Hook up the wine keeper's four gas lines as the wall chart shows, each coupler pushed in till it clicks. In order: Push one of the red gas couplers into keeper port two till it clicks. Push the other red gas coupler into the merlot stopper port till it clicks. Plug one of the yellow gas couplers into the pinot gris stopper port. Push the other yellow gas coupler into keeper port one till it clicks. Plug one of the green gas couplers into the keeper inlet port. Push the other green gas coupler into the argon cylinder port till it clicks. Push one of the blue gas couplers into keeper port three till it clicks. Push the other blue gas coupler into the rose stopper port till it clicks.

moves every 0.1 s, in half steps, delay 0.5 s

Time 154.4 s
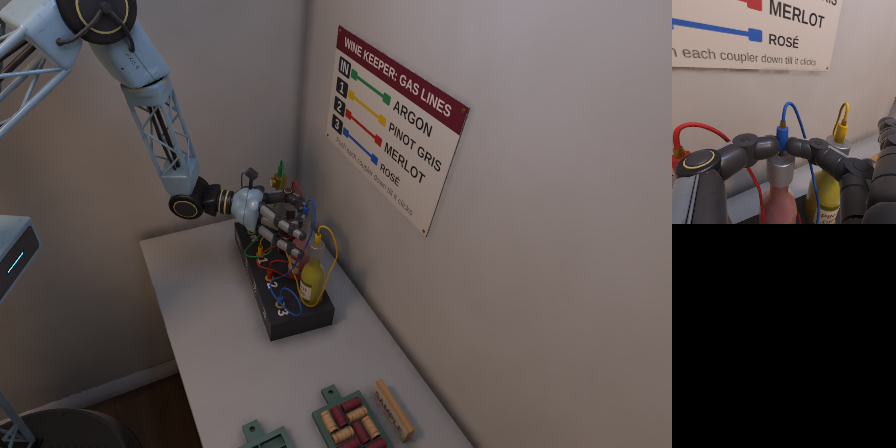C540 R497669454600508499499499400006t500482658i530618662m500512660r470614666e405551431

R504484501
R502492499
Rt500501500
hold
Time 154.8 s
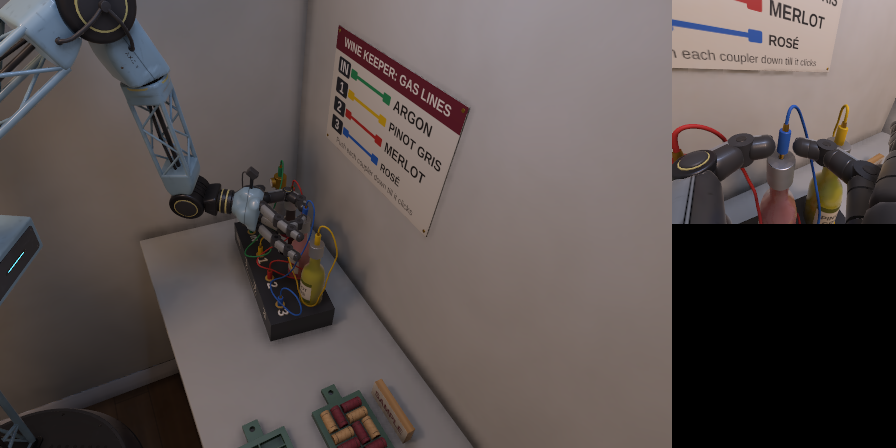C540 R498667454600508499499499400020t500477658i530625657m500521660r470624657e405550430

Rt500505500m500496500
Rt500505500m500495500
Rm500495500
Rt500504500m500495500
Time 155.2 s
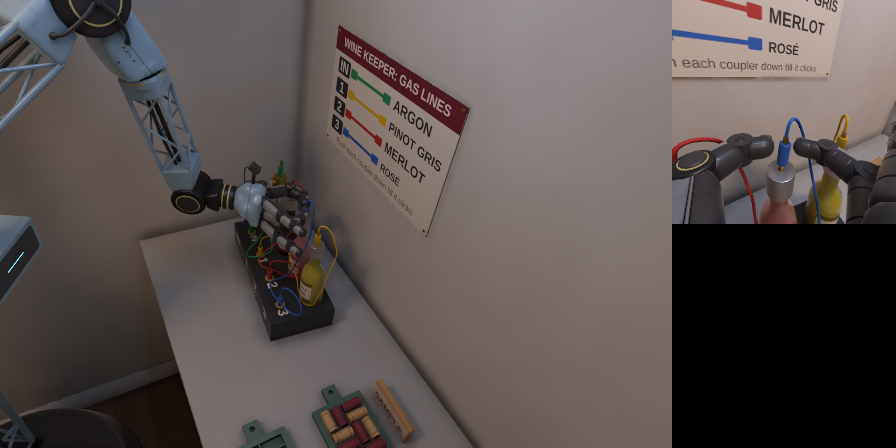C540 R499665454600508499499499400021t500477658i530625657m500521660r470624657e404549429

Rt500503500m500495500
Rt500499500m500499500
Rt500504497i500497503m500490495r500497503
Rt500510494i500493506m500482490r500494505
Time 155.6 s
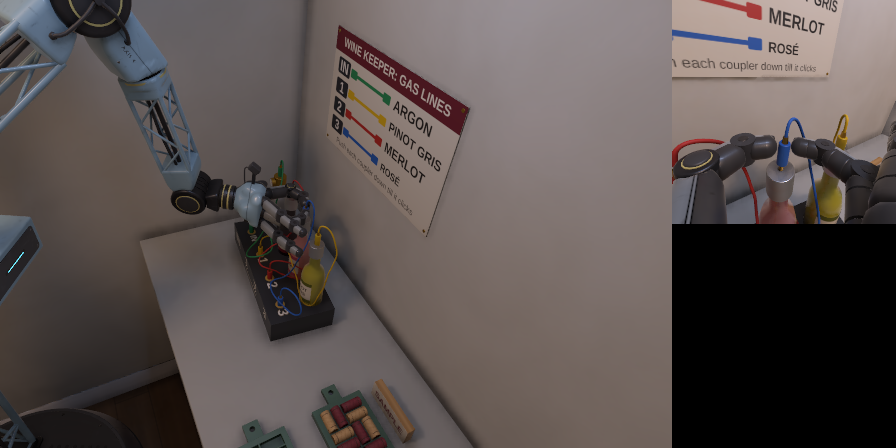C540 R499665454600508499499499400012t500481658i530625657m500517660r470624657e404549429

Rt500514492i500493506m500478486r500493506
Ri500492506r500492506
Ri500492506r500492506
Rt500513493i500492506r500492506
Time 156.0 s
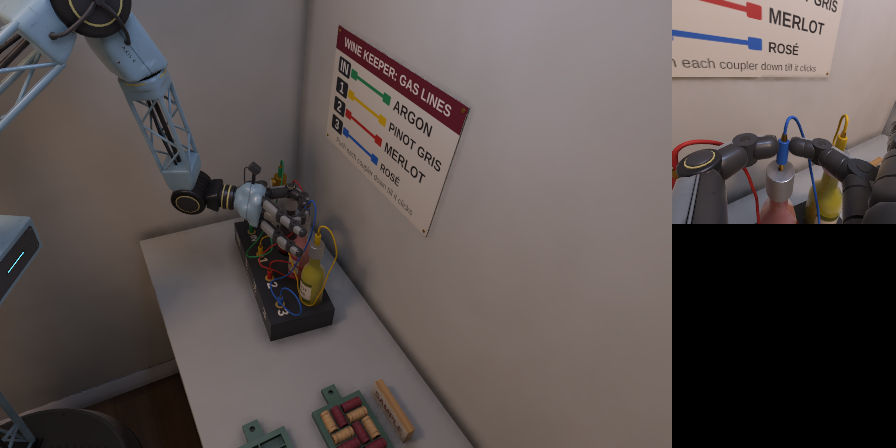C540 R499665454600508499499499400009t500482658i530624657m500515661r470624657e404549429

Ri500492505m500479488r500492505
Ri500492505r500492505
Ri500492505m500479487r500492505
R500504500t500514492i500492505r500492505
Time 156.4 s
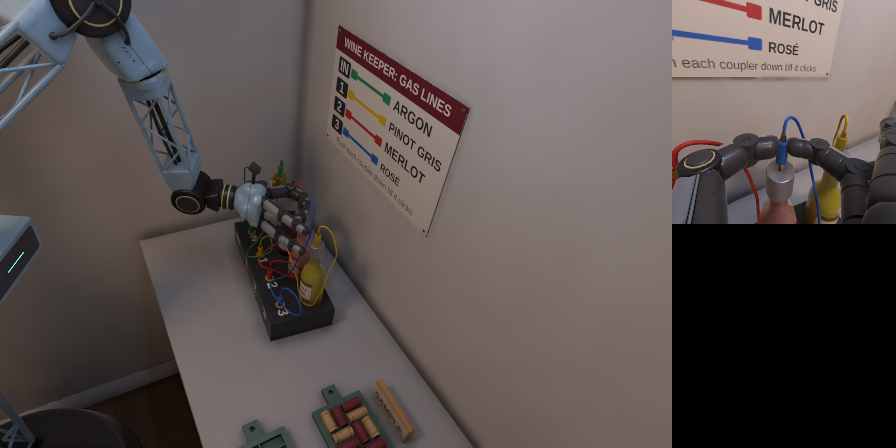C540 R499665454600508499499499400006t500483657i530615665m500512659r470615664e404549429

R500508500r500492504
R500514500
R500516500i500499500r500495502
R500518500r500495502
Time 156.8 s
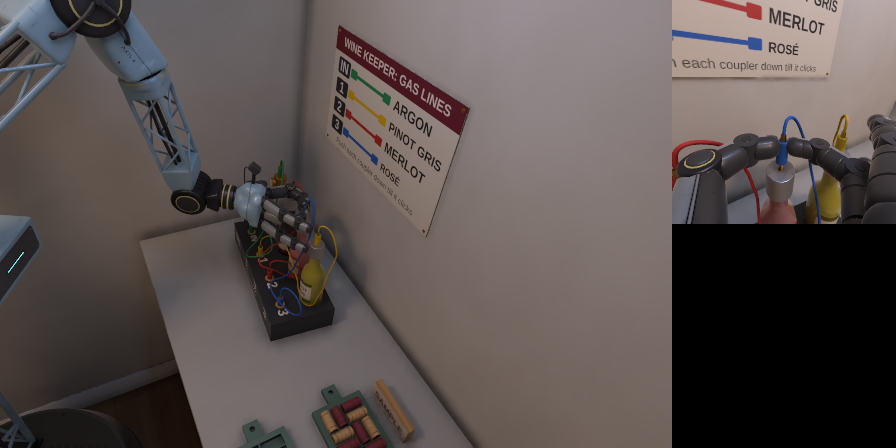C540 R499665454600508499499499400006t500483658i530606671m500512660r470606671e404549429

R502518499
R502518499i500497501
R502518499
hold
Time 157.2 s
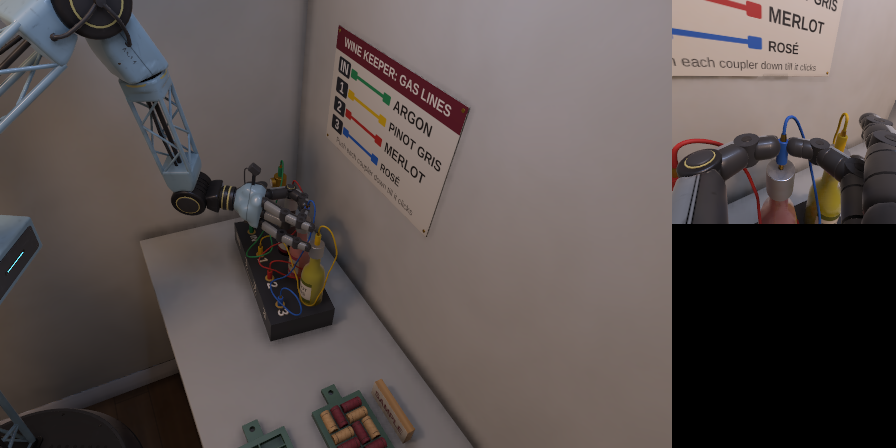C540 R499666454600508499499499400006t500484657i530599675m500513660r470598674e405550430

Ri500497501
hold
R502512499500500500500t500511494i500502499m500482489r500502499
R502502499t500504497i500514492m500493495r500510495
R502500499t500496500i500521488m500504499r500522487
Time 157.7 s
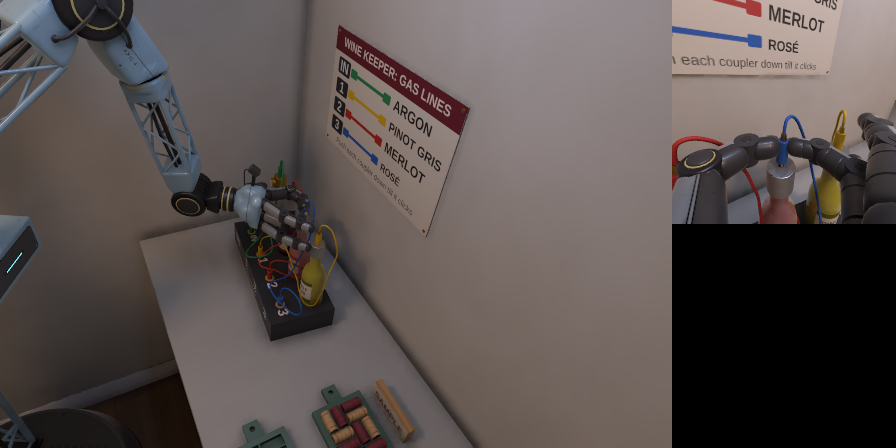C540 R499666454600508499499500400006t500484657i530596676m500513660r470596675e405550430

Rt500494501i500522486m500508500r500524485
R501500498t500493501i500518487m500508501r500519487
Rt500494501m500507501r500510492
R500496500t500497500i500506495m500502500
R500496500t500502500
Rt500507500m500495500
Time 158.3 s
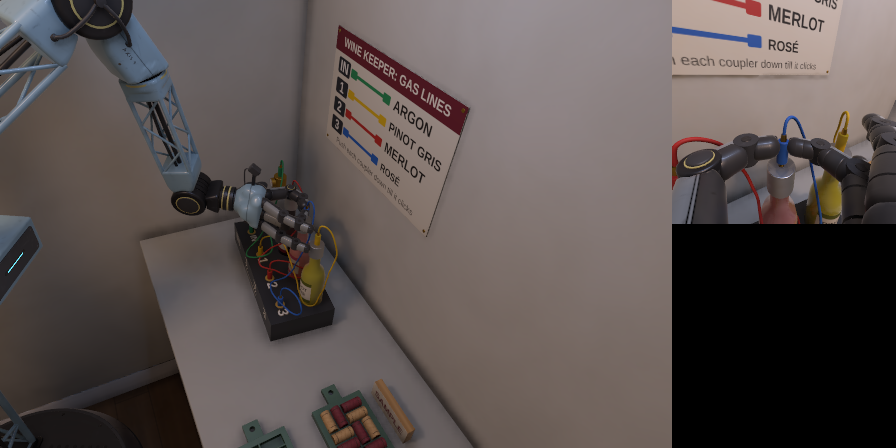C540 R499666454600508499499500400009t500482657i530610668m500515659r470610668e404550430

Rt500506500
Rt500505500m500495500
Rt500498500m500495500
Rm500495500
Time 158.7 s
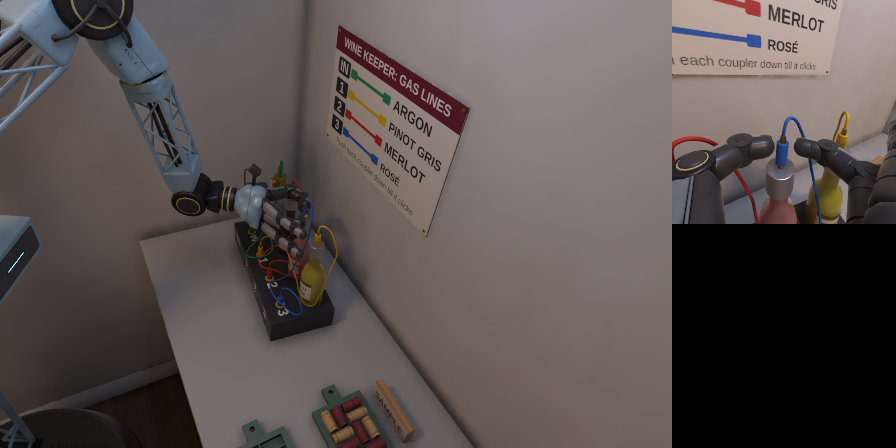C540 R499666454600508499499500400022t500476658i530624657m500522660r470624658e404549430

Rt500502498i500498502m500495497r500500499
Rt500509496i500494505m500488493r500497503
Rt500515493i500493506m500481488r500493505
Rt500514493i500493506m500481488r500492506
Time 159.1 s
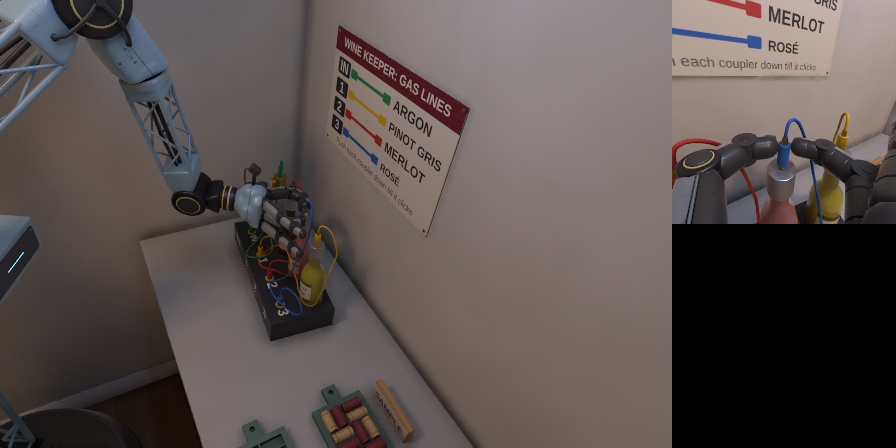C540 R499666454600508499499500400012t500482658i530625657m500517660r470624658e404549430

Ri500492506r500492506
Ri500492506m500480488r500492505
Rt500513493i500492506r500492505
Ri500492505r500492505
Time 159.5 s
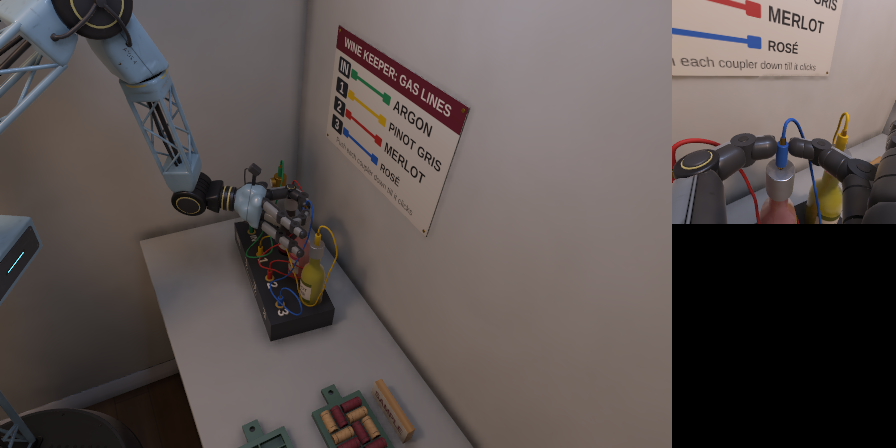C540 R499666454600508499499500400009t500482657i530622660m500514659r470620661e404549430

R499502498i500492505r500492505
R499506498i500495503r500492505
R500510500i500494503r500493504
R500514500
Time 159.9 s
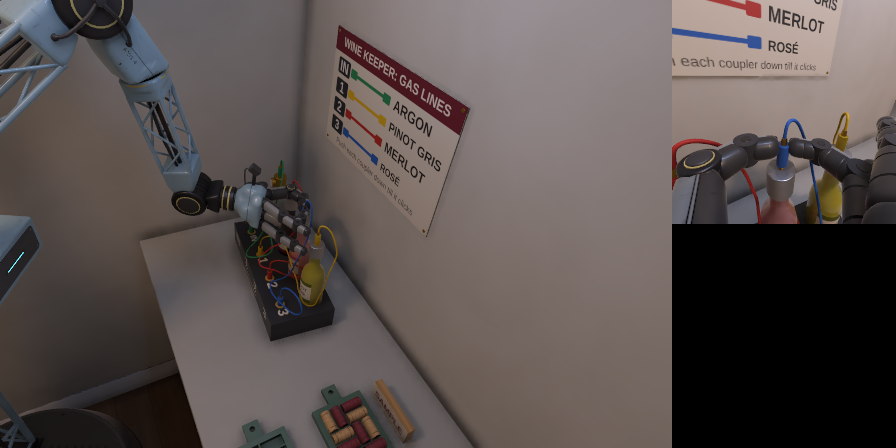C540 R499666454600508499499500400007t500483657i530613667m500514659r470610668e404549430

R500516500
R499516498i500496502r500497501
R499516498i500496502
hold
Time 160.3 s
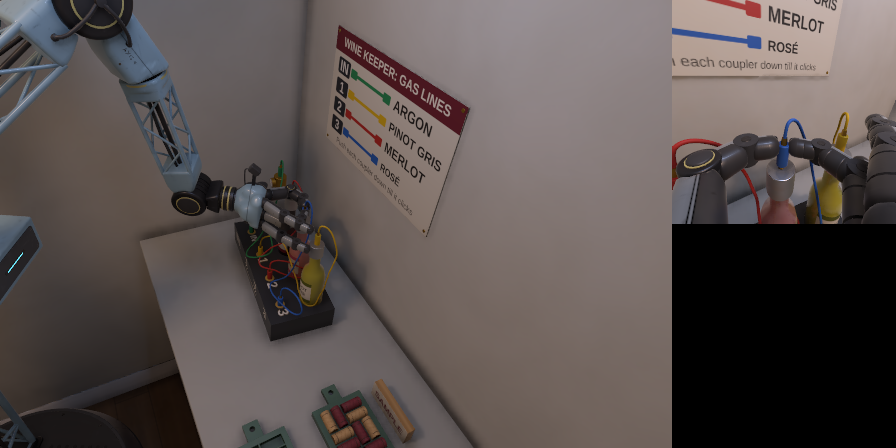C540 R499666454600508499499500400007t500483657i530605672m500514659r470601674e405550430

Ri500497501r500496502
hold
R502508499i500498501
hold
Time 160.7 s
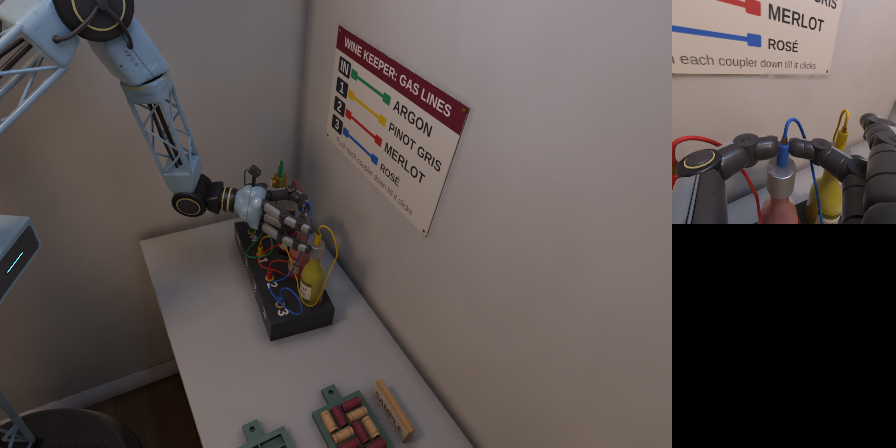C540 R499667454600508498498500400007t500483657i530599675m500514659r470599675e405551431

hold
R499504498500500500500r500498501
R499500498t500510495i500504498m500484491r500502499
R502498499t500501498i500516491m500495497r500512493
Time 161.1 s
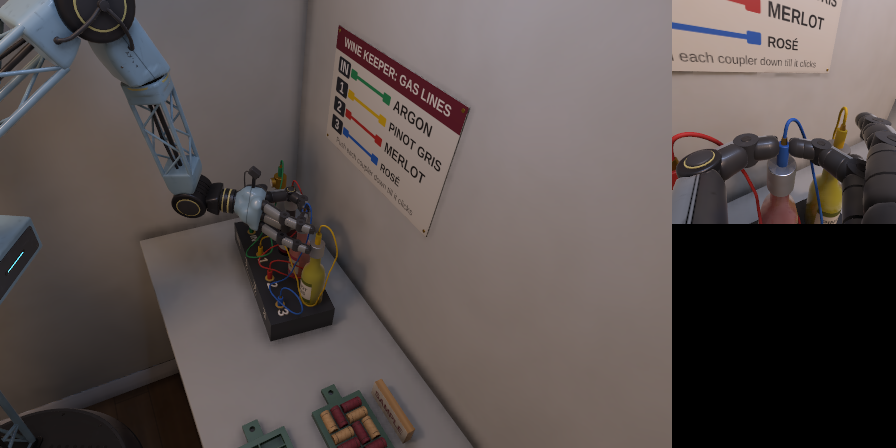C540 R499667454600508498498500400007t500483657i530596676m500514659r470597676e405551431

Rt500493501i500520488m500506500r500524485
Rt500491502i500524484m500509501
Rt500491502m500510501r500515488
Rt500494500i500511491m500506501r500508493
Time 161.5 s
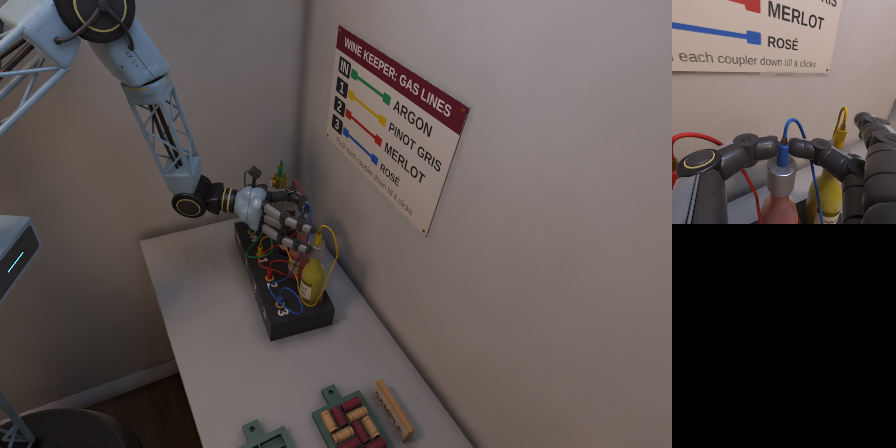C540 R499667454600508498498500400007t500483657i530595676m500514659r470597676e405551430

Rt500497500i500504496
Rm500499500r500503497
Rt500499500i500503497m500499500r500505496
R493498498t500497500i500503497m500502500
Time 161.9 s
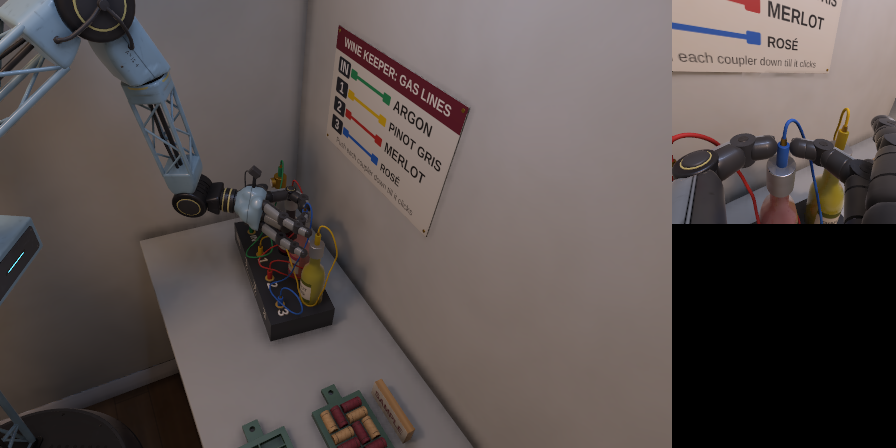C540 R499667454600508498498500400019t500477658i530618663m500520659r470619662e405551430

R476496496t500493500i500503497m500506500
R455490496t500490501i500503497m500507500e485484500
R431484496t500494500i500503497r500502498e475478501
R411480500502500499500t500498500i500503497m500503500e462472504
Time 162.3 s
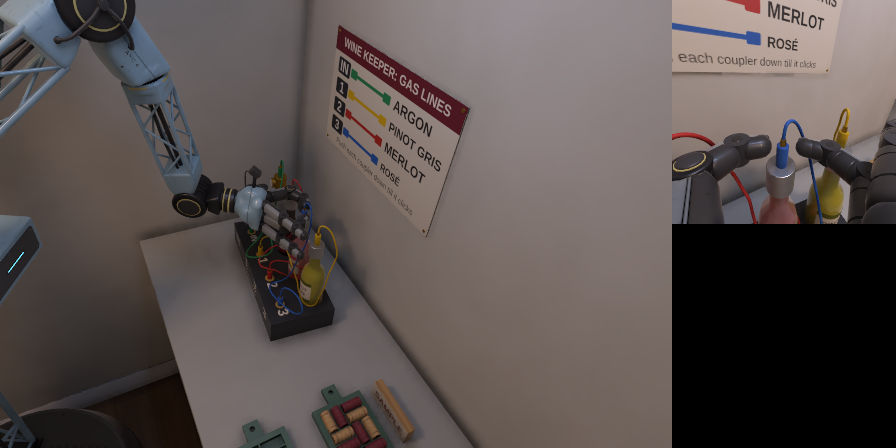C540 R499667454600508498498500400027t500473658i530621660m500523660r470621660e405551430

R388478515504502499500e447472513
R381470533506504498500t500501500i500503497e438472517
R389462558506504498500t500501500i500503497e436472516
R412454570i500503497
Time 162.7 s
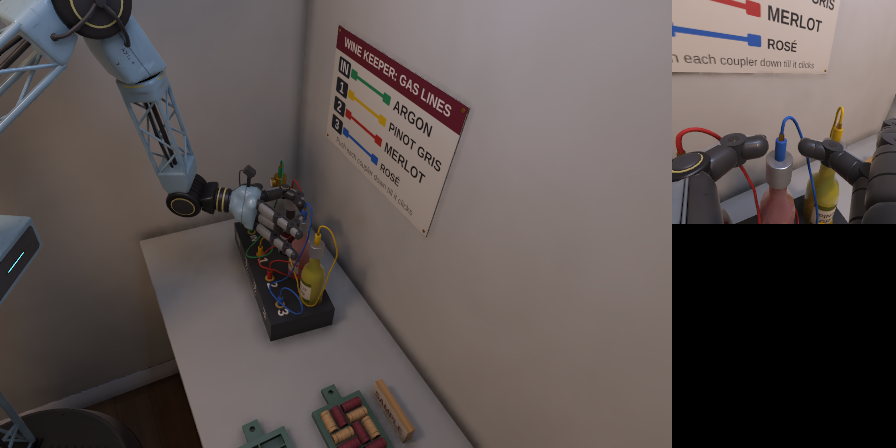C540 R493666454600508499499500400038t500467658i530620661m500528660r470624658e402547430

R438448567i500503497
R459452555496500499500
R475468536494498502500
R484486523496498501500
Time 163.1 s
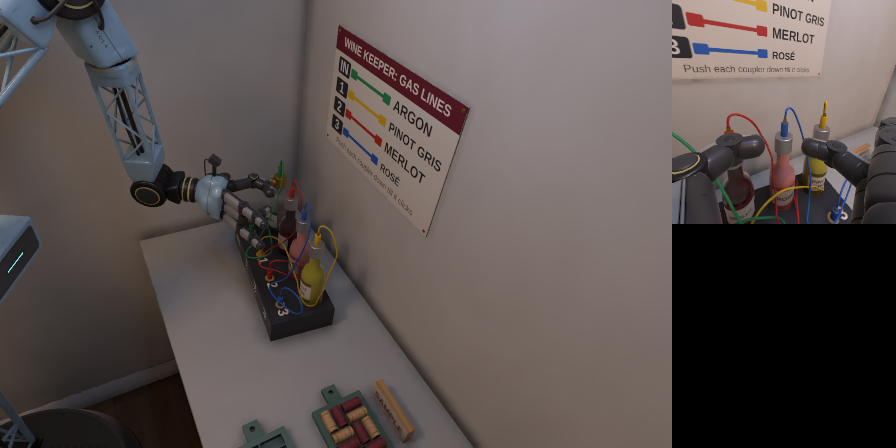C540 R470660458600508498498503400041t500466658i530618663m500530660r470623659e390541433

Ri500506495
hold
hold
Ri500505496
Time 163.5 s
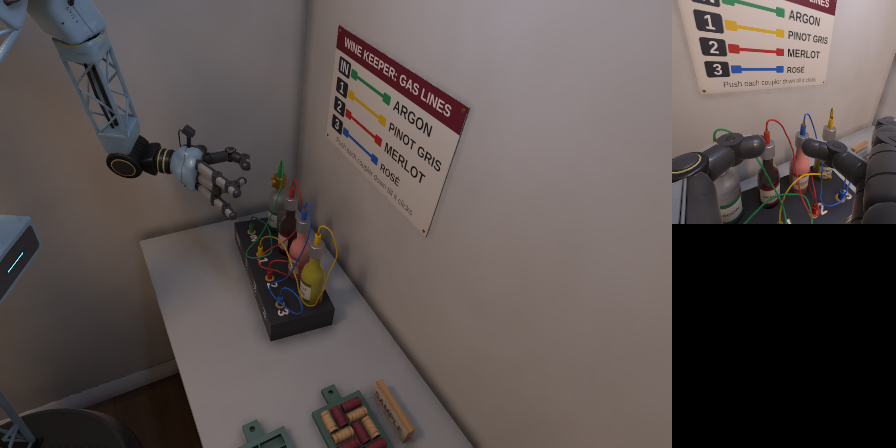C540 R458651470600507498498502400040t500467658i530616665m500530660r470623659e381536432

Ri500505496
Ri500505496
Ri500504496
Ri500503497
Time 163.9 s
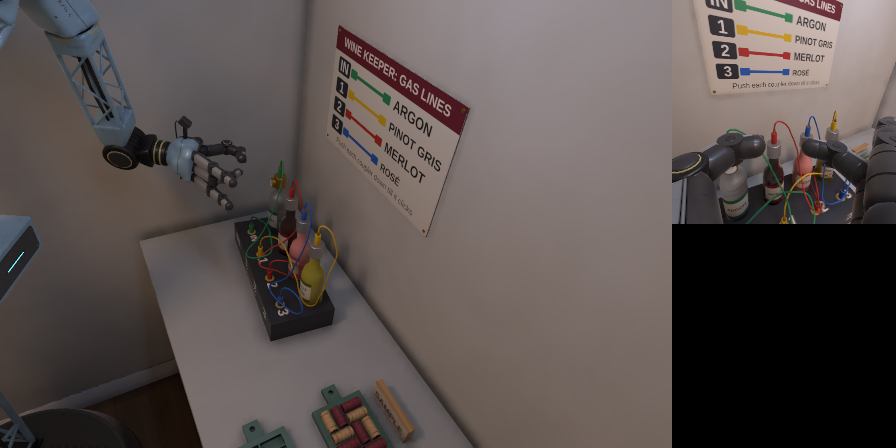C540 R457650472600508498498501400040t500467658i530618663m500530660r470623659e381536432

hold
hold
hold
hold
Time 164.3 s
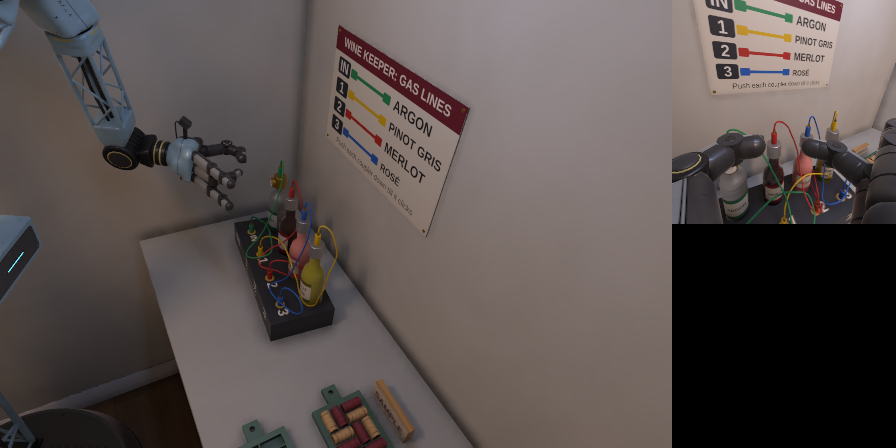C540 R457650472600508498498501400040t500467658i530622659m500530660r470623659e381536432

hold
hold
hold
hold
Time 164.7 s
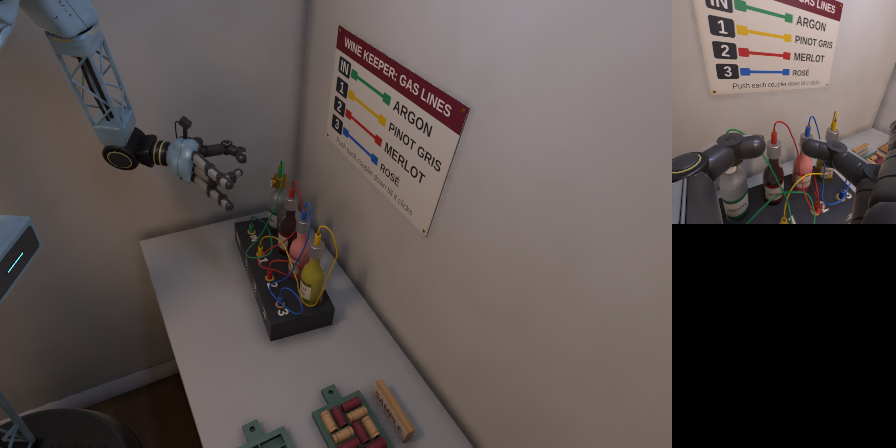C540 R457650472600508498498501400040t500467658i530624657m500530660r470623659e381536432

hold
hold
hold
hold
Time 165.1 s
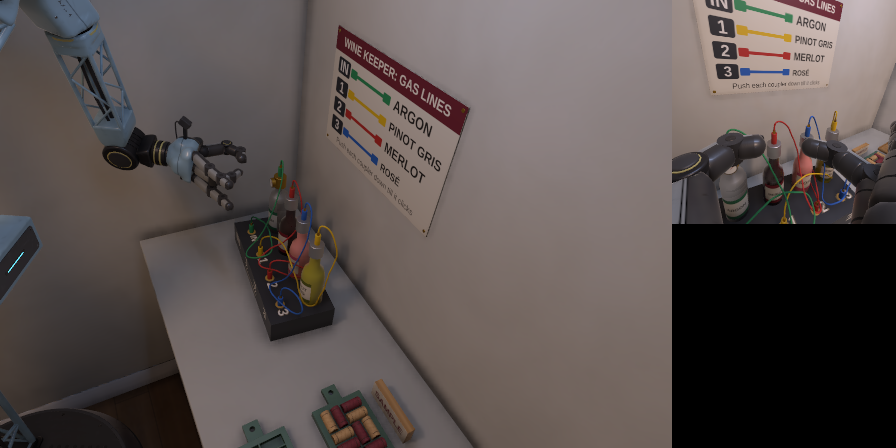C540 R457650472600508498498501400040t500467658i530624657m500530660r470623659e381536432

hold
